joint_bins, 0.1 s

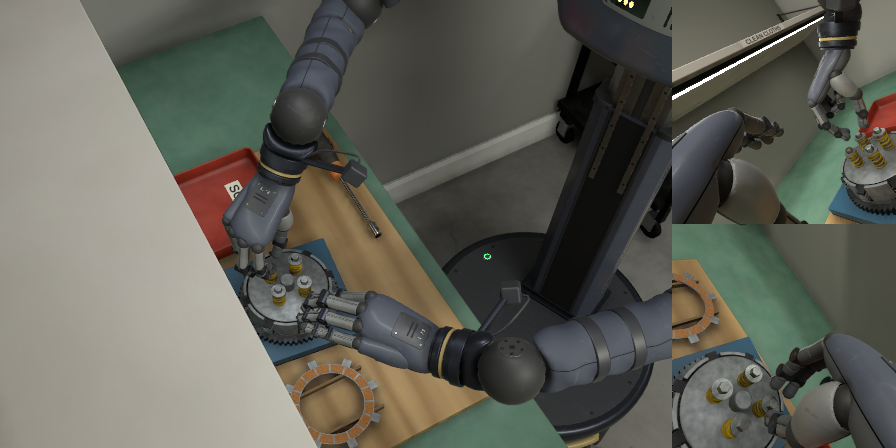R joints 23 36 -25 101 28 -70 25, 570 -264 124, 0 1 -100, 100 6 0, 19, tips 15 30 124, 24 64 125, 6 64 126, -10 40 66, -22 39 59. L joints 45 10 -46 63 103 -45 -71, 610 -91 185, 15 -60 -78, -19 76 -62, 96, tips 15 12 123, 21 -106 124, 4 -106 125, -13 -107 122, -28 -104 102. Torso joints 858. Base. Camera 999 203 1117, -44 -36 -82, -63 78 0

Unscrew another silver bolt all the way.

127 127 128 127 125 129 131 28 128 130 128 128 126 128 128 126 128 128 128 128 128 128 128 128 128 128 128 128 128 128 255 128 128 128 128 128 128 128 128 128 128 128 128 128 128 128 128 128 128 128
